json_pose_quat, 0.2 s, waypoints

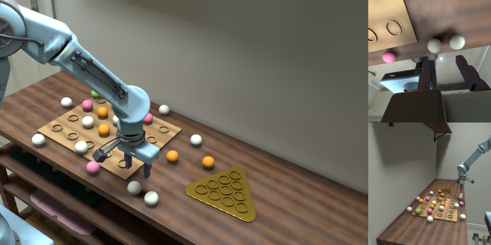R 393 -183 100, 0 0 -100, 0 -100 0, 48. Base. Camera -147 -617 758, 71 38 -59, 52 -85 8
{"arm": {"position": [0.393, -0.183, 0.100], "rotation": [0.002, -1.000, -0.001, 0.001], "gripper": 0.048}, "base": [0.000, 0.000, 0.000]}

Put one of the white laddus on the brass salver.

{"arm": {"position": [0.392, -0.219, 0.080], "rotation": [0.000, -1.000, 0.000, 0.000]}, "base": [0.000, -0.001, 0.000]}
